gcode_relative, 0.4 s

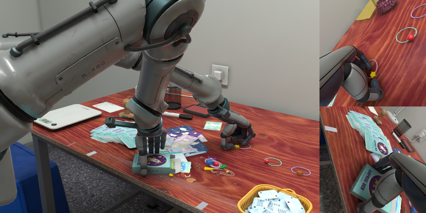R 462 87 715, 0 0 -100, 53 85 0, 93, tips 15 -7 122, 21 100 120, 4 101 123, -12 102 120, -28 99 99. L 755 51 697, 0 -1 -100, -99 13 0, 13, tips 17 -25 104, 17 -70 105, 6 -36 87, -9 -32 78, -19 -32 70. Camera 101 -630 1139, 47 83 -32, 87 -49 -1

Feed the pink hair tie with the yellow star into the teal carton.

T1 G91 G1 X0.0 Y0.0 Z0.0 A0.0 B0.0 C0.0 S80.8
T1 M100 (thumb) 0.0 6.7 0.1
T1 M100 (index) 0.0 -4.0 0.7
T1 M100 (middle) 0.1 -7.9 0.0
T1 M100 (ring) 0.1 -8.1 0.2
T1 M100 (little) 0.1 -3.7 1.5
T2 G91 G1 X0.2 Y0.0 Z0.9 A0.0 B0.0 C0.0 S4.6
T2 M100 (thumb) 1.1 -5.2 0.0
T2 M100 (index) 1.4 8.3 -0.1
